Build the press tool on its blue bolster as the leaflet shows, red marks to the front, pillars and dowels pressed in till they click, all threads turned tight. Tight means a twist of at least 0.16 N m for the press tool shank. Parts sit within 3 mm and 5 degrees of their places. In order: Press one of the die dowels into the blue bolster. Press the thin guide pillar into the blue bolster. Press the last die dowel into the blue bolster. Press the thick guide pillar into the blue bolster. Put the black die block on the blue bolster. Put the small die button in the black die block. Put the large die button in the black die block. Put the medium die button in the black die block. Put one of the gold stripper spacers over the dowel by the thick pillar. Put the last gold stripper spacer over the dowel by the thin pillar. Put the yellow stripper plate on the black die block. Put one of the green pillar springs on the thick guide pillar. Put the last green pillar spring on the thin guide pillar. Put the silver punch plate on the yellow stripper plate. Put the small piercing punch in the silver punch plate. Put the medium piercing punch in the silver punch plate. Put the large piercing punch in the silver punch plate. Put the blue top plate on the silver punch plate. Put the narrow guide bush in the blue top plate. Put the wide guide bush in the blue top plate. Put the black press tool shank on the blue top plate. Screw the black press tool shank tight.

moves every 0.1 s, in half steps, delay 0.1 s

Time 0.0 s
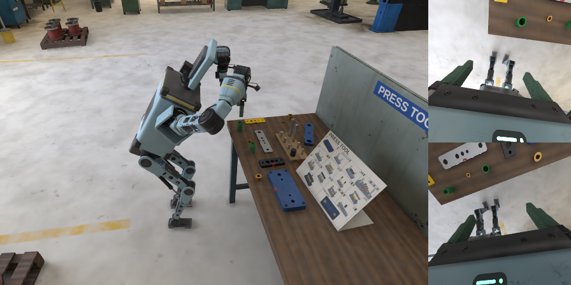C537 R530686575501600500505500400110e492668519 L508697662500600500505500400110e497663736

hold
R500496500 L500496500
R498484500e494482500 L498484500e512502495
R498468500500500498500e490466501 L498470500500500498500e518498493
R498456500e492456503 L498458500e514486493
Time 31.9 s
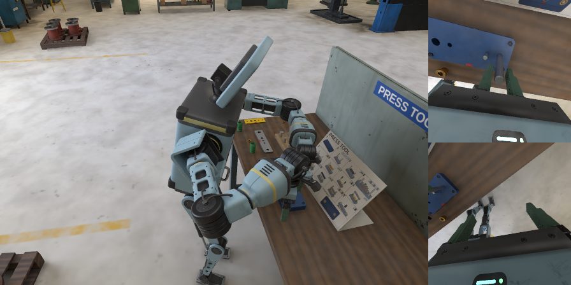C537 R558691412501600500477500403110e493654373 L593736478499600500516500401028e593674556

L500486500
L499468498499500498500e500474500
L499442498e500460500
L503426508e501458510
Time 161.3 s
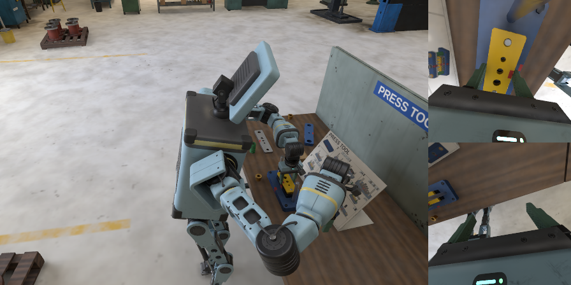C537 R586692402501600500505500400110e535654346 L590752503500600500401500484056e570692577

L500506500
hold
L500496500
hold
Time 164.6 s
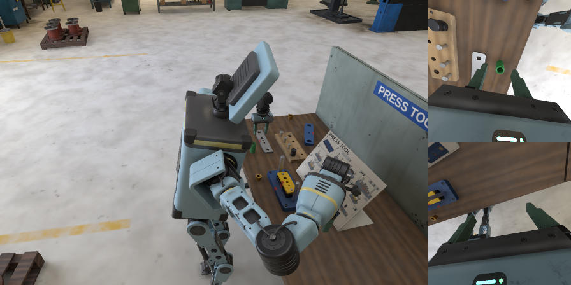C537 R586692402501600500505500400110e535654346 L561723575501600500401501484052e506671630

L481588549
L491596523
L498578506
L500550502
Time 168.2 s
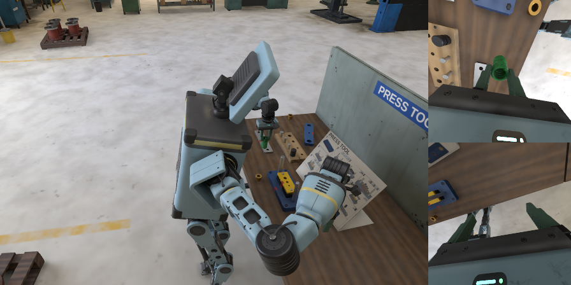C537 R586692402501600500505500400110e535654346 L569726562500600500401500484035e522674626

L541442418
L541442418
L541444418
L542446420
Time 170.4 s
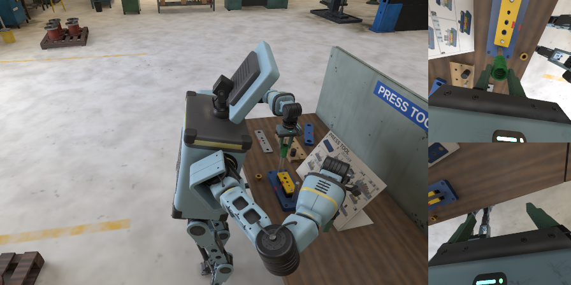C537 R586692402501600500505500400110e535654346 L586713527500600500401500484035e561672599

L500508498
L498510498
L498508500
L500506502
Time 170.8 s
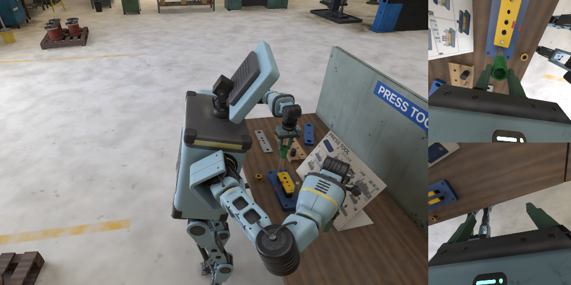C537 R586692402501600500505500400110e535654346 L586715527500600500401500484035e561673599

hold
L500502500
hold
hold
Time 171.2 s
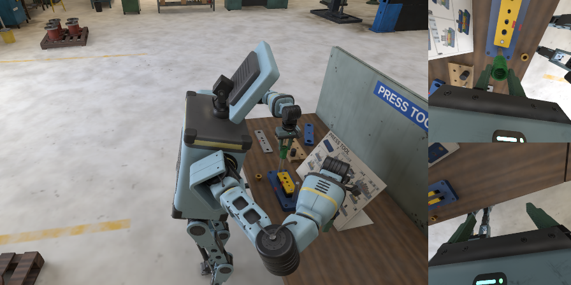C537 R586692402501600500505500400110e535654346 L586716527500600500401500484035e560673599

hold
L500512500
L500530500
L500550500502500500500
L500560500
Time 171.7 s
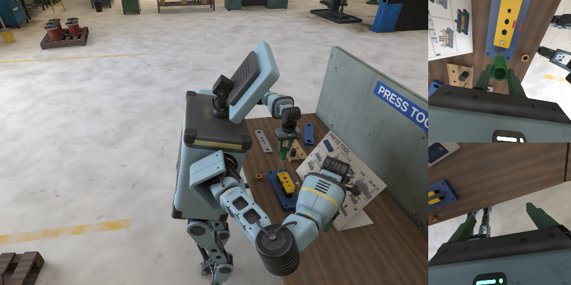C537 R586692402501600500505500400110e535654346 L586719527500600500401500484035e560675599

L500566500
L500568500
L500568500e494526500
L500564500
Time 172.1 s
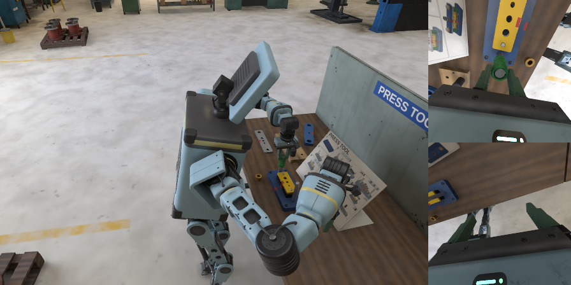C537 R586692402501600500505500400110e535654346 L586733527500600501401500484035e559682599

L500550500
L500538500
L500524500
L500516500
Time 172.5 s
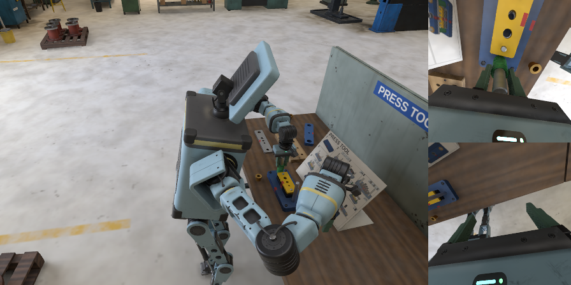C537 R586692402501600500505500400110e535654346 L586745527500600500401500484035e558687599

L500508500
hold
hold
L500500500500500500510
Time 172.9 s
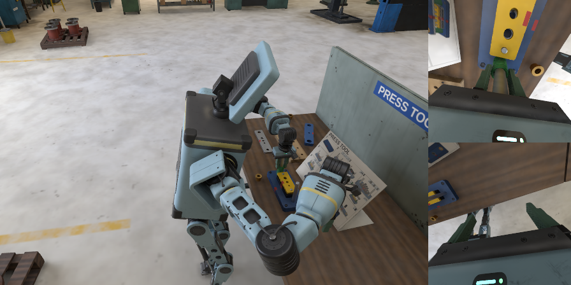C537 R586692402501600500505500400110e535654346 L586747527500600500401500484035e558688599

L500500500500500500509
hold
hold
L500498500
L500484500
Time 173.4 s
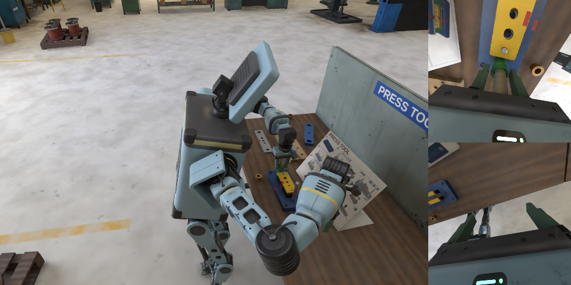C537 R586692402501600500505500400110e535654346 L586747527500600500401500484044e558688599

L500468500
L500444500
L496432508502500500508
L481444551
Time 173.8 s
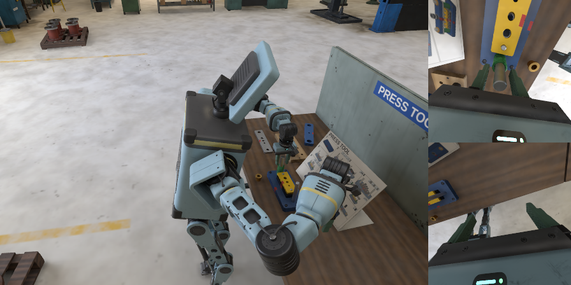C537 R586692402501600500505500400110e535654346 L586738527500600500401501484044e559685599

L463470596
L456490615
L456500611e398480582
L460504604e398478570
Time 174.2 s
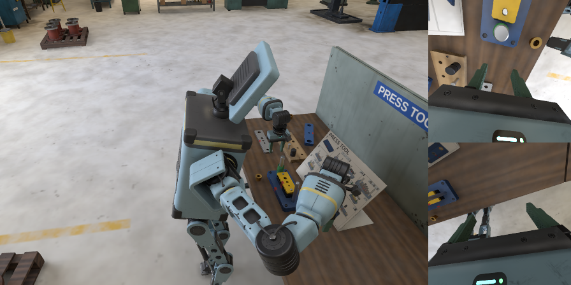C537 R586692402501600500505500400110e535654346 L579732547501600501401501484052e546680613

L462502602
L460504602
L460502604
L460502606
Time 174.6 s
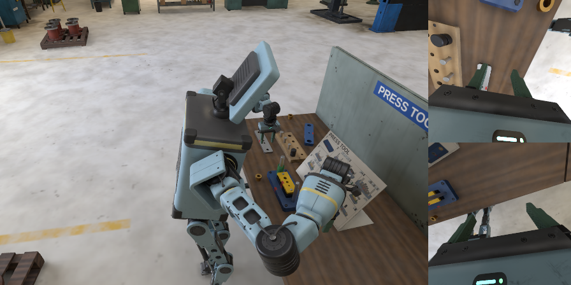C537 R586692402501600500505500400110e535654346 L570733569501600501401501484052e523676626

L460502604
L460502602498500500500
L462504604
L462504604
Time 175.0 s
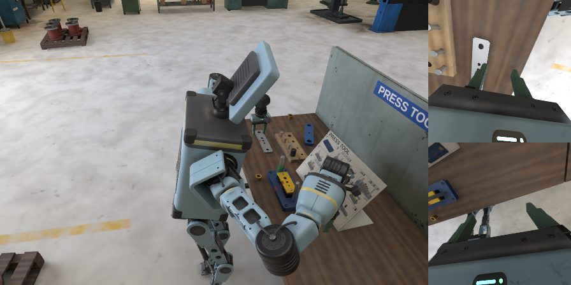C537 R586692402501600500505500400110e535654346 L562734591501600500401501484052e498670631

L460502604
L460502604e425482490
L462502604e437490488
L462502604e447490487
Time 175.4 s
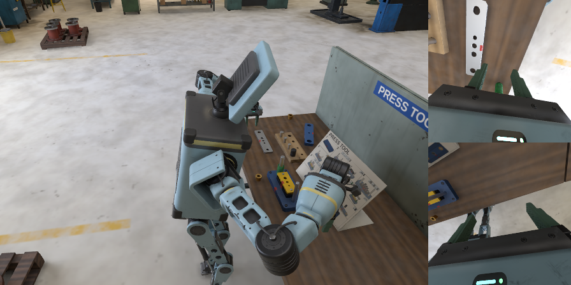C537 R586691402502600500505500400110e535654346 L553734614501600500401501484052e480665630

L458506603e455490487
L462500604e465490490
L462510600e478496493
L469530584
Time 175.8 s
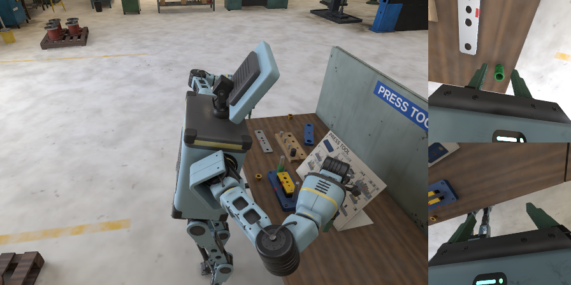C537 R586691402501600500505500400110e535654346 L545735636501600500401501484052e470663627

L475552561
L488550535
L497538512
L500520500
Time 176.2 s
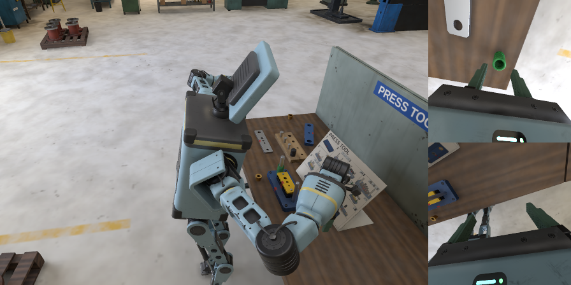C537 R586692402501600500505500400110e535654346 L541744647501600500401501484052e470663627

hold
hold
hold
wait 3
L502508500
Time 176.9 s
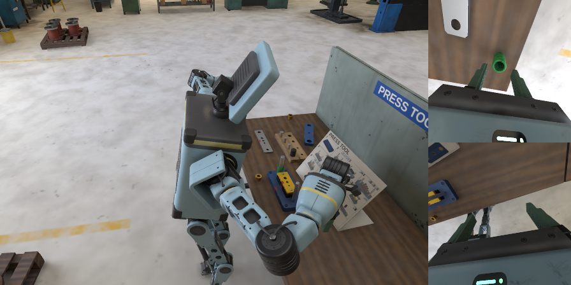C537 R586692402501600500505500400110e535654346 L541746647501600500401501484052e470663627

L502518502
L500530502498500502500
L500538502
L502534500
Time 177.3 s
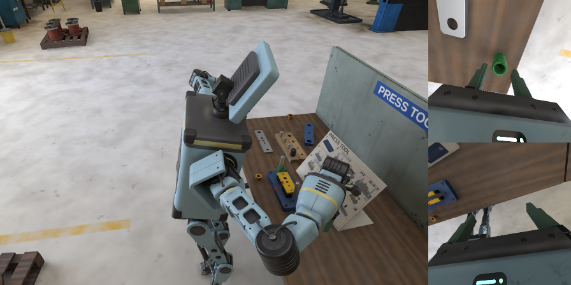C537 R586692402501600500505500400110e535654346 L541751648500600500401500484052e472664628

L500524500
hold
hold
L500500500
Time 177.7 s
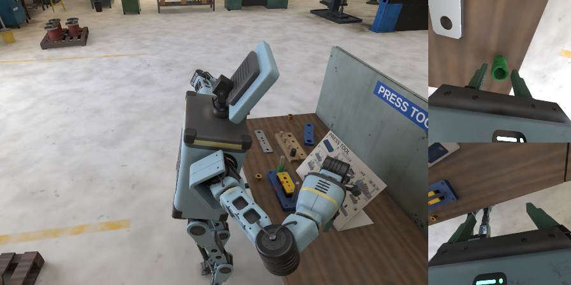C537 R586692402501600500505500400110e535654346 L541755648500600500401500484052e475665628

L500500500500500500471
hold
hold
hold
hold
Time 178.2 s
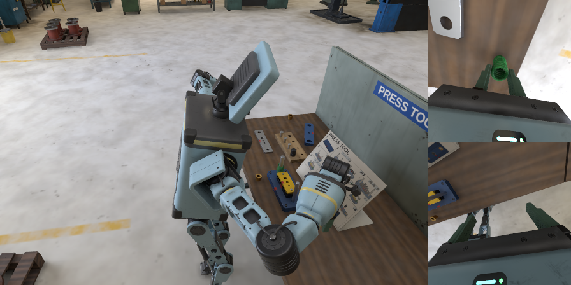C537 R586692402501600500505500400110e535654346 L541755648500600500401500484035e475665628

hold
L500492500
L500480500
L502454498
L502424496e471496492
L505406484
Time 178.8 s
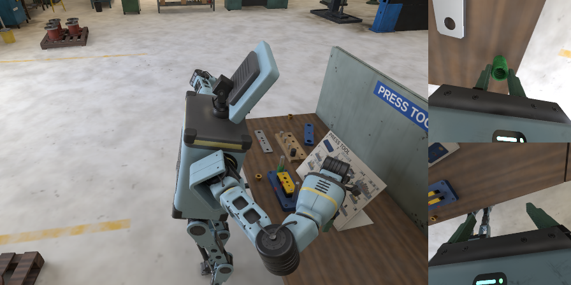C537 R586692402501600500505500400110e535654346 L541750647500600500401500484035e473664628

L512404465
L521418441
L526438420
L531458404
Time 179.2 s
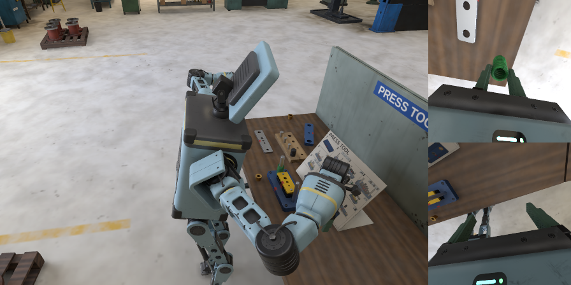C537 R586692402501600500505500400110e535654346 L543731640501600500401500484035e468662626

L532474398e527510509
L534482396e537514512
L534484396e547514513
L534484394
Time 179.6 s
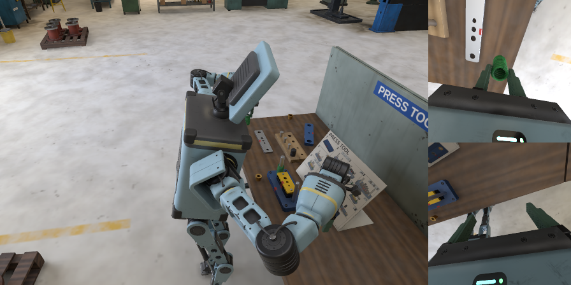C537 R586692402501600500505500400110e535654346 L550724619500600500401500484035e473664628

L534484394
L532482396
L532482396
L534482396
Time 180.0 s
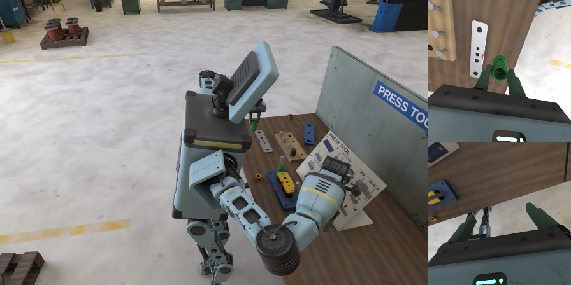C537 R586692402501600500505500400110e535654346 L557721597500600500401500484035e487666631

L534484396
L534484396500498500500
L534482394
L534482394e622508465
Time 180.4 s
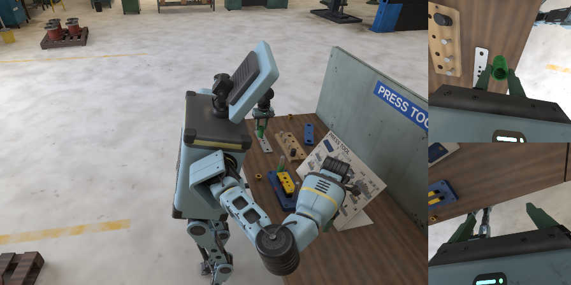C537 R586692402501600500505500400110e535654346 L564717574500600500401500484035e511671630

L532482396e620502453
L532482396e615500445
L534484396e610500434
L534484396e604496424
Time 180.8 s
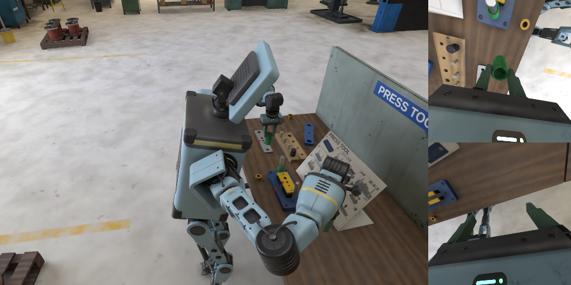C537 R586692402501600500505500400110e535654346 L571713552500600500401500483035e537672620

L532482396e596494418
L532482394e587492413
L534484394e579490409
L534482396e567472408
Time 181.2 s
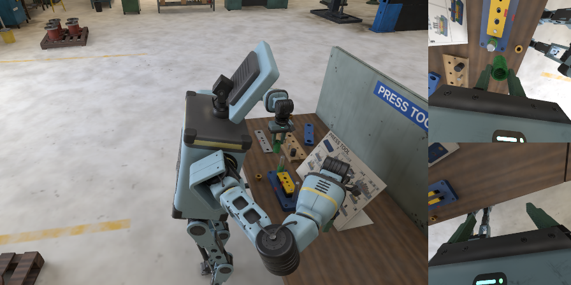C537 R586692402501600500505500400110e535654346 L578710529499600500401499483035e558671602

L532484396e557460409
L532480396e547464405
L532482396e541478402
L534482396e534484398
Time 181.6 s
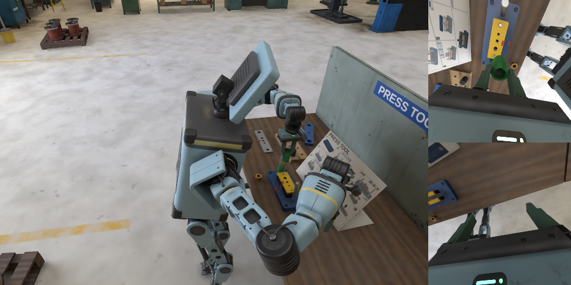C537 R586692402501600500505500400110e535654346 L585706507499600500401499483035e571665582

L534488396e528488398
L531502406e519496409
L524528427
L513542455
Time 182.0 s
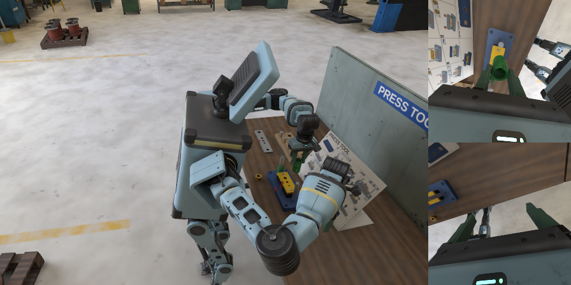C537 R586692402501600500505500400110e535654346 L592704485499600500401499483035e577662560

L507542482
L502528498
L500512502
hold
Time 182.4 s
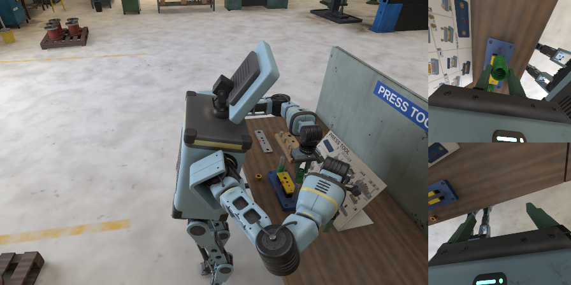C537 R586692402501600500505500400110e535654346 L594712479499600500401499483035e578666554

hold
hold
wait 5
L500500500
L500502498
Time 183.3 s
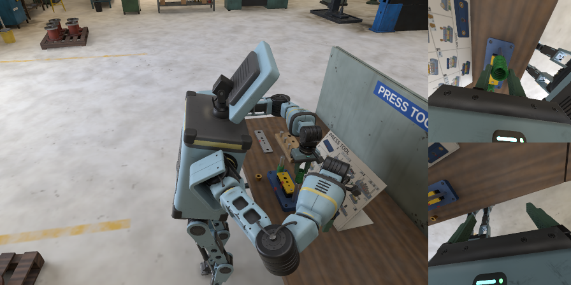C537 R586692402501600500505500400110e535654346 L594712479499600499401499483035e578666554

L498506498
L496508498
L498510498
L500510500
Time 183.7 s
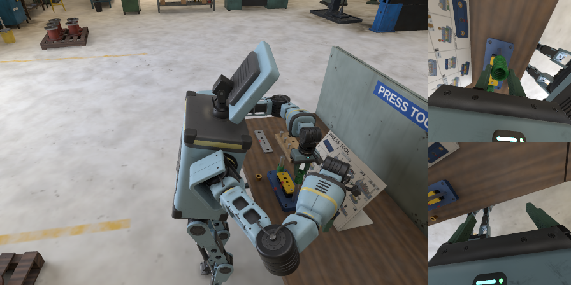C537 R586692402501600500505500400110e535654346 L593714478499600499401499483035e578667554

L500508500
L500506500
L500504500
hold
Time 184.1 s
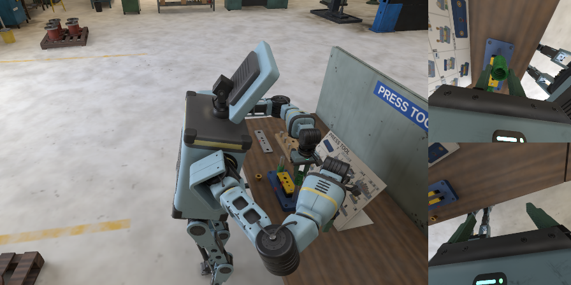C537 R586692402501600500505500400110e535654346 L593716478499600499401499483035e578668554

hold
hold
L500514500
L500530500
L500550500
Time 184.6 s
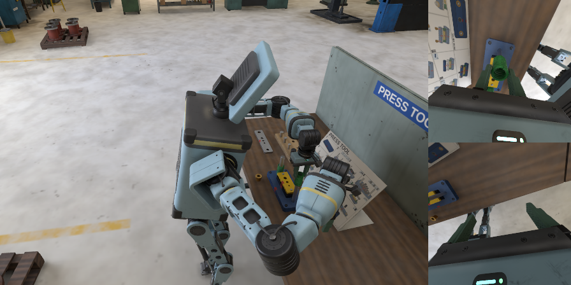C537 R586692402501600500505500400110e535654346 L593718478499600500401499483035e578669554

L500560500500500498500
L500568500e498530502
L500568500e498530500
L500568500e496534500
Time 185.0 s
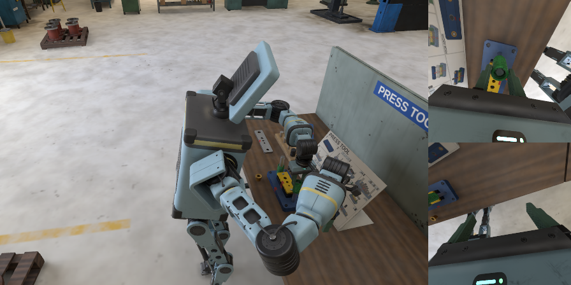C537 R586692402501600500505500400110e535654346 L594731478500600500401500483035e578675554

L498566500e496534498
L500550500
L500538500
L500524500
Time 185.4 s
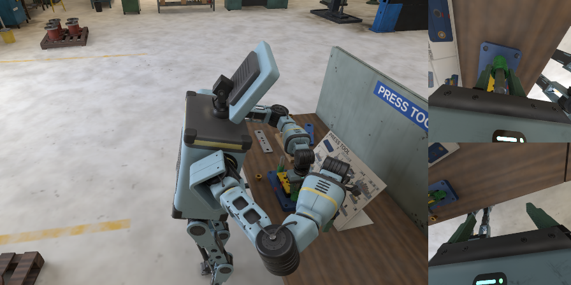C537 R586692402501600500505500400110e535654346 L594744478500600499401500483035e577682554

L500516500
L500508500
hold
hold
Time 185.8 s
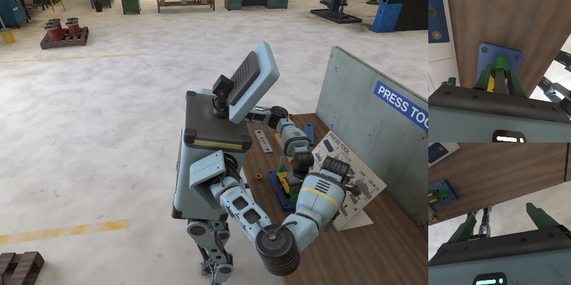C537 R586692402501600500505500400110e535654346 L594747478500600500401500483035e577684554

L500500500500500500510
L500500500500500500509
hold
hold
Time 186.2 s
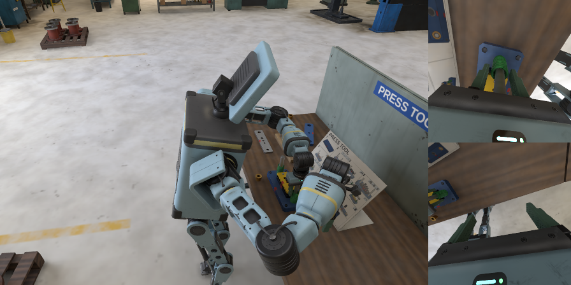C537 R586692402501600500505500400110e535654346 L594747478500600500401500483044e577684554

L500492500
L500478500
L502458500
L500438500
L498440528500500500529
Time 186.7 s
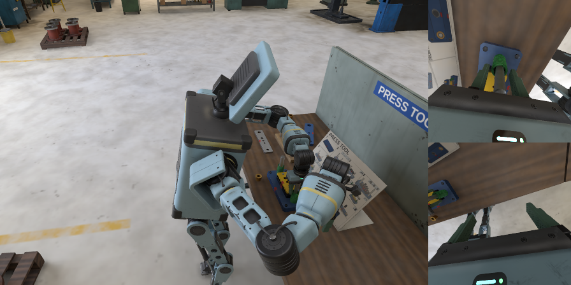C537 R586692402501600500505500400110e535654346 L594742478500600499401500483044e577682554

L490464577
L486490609e482488607
L484506615
L486514609500502500500
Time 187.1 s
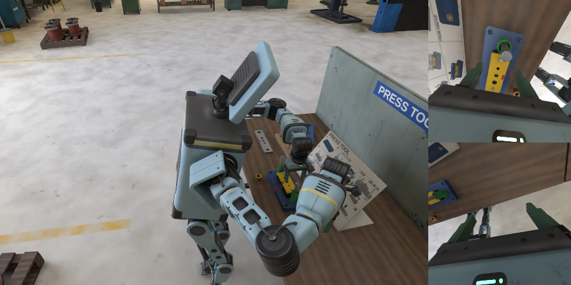C537 R586692402501600500505500400110e535654346 L592734492501600499401500483073e576678568

L488514605
L486514607
L486516609
L486516609e439494588
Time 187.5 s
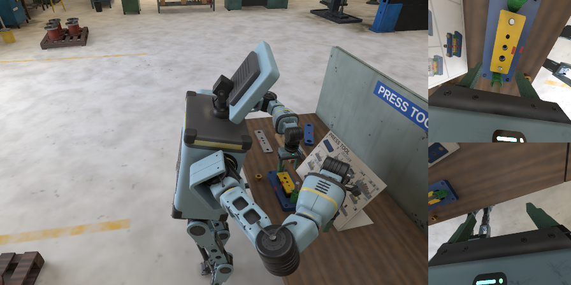C537 R586692402501600500505500400110e535654346 L589737515501600499401501484073e567679590

L486514607
L488512607
L488514607
L488514607
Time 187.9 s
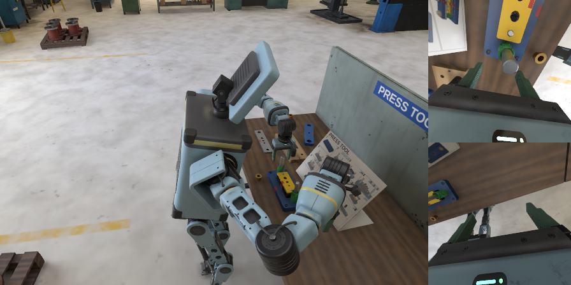C537 R586692402501600500505500400110e535654346 L587740538501600499401501484073e552678608

L486514607
L486514607
L486514607
L486514609
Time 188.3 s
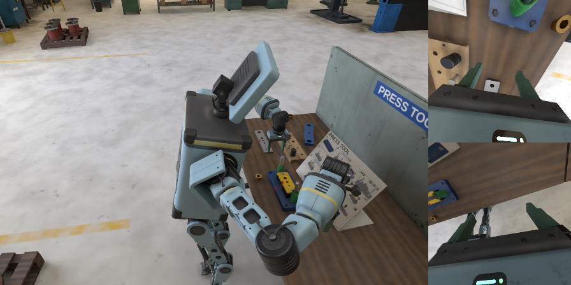C537 R586692402501600500505500400110e535654346 L584743561501600499401501484073e534677621

L488514607500502500500
L488514607
L486516607
L486516609
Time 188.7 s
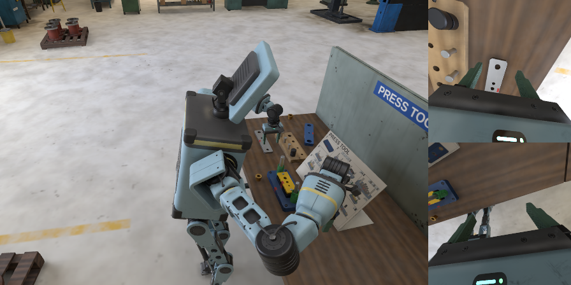C537 R586692402501600500505500400110e535654346 L581746584501600499401501485073e518676628

L488516607
L489528595
L492550573
L495558546
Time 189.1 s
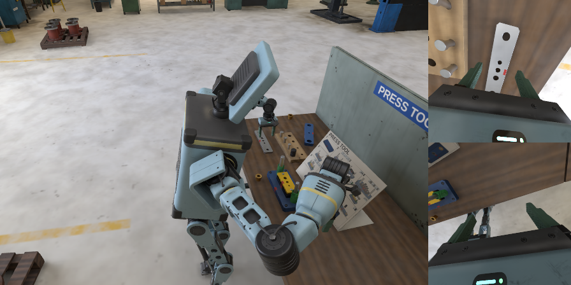C537 R586692402501600500505500400110e535654346 L578751607501600499401501485073e507674630

L497548520
L500528504
L502512500
hold
